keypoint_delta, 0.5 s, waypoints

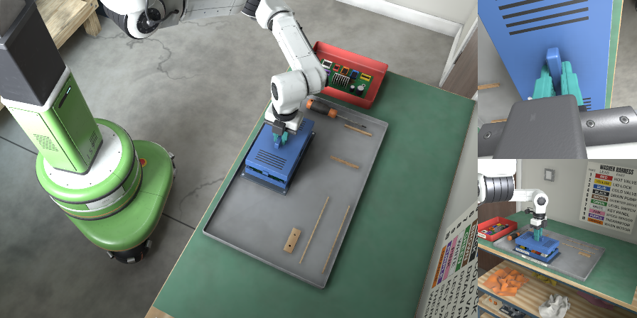R 117 1087 711, 0 100 0, -90 0 44, 14. Base. Camera 1187, -1 86 51, 100 1 0

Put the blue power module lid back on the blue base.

R500522500488500506512500494 B500500500
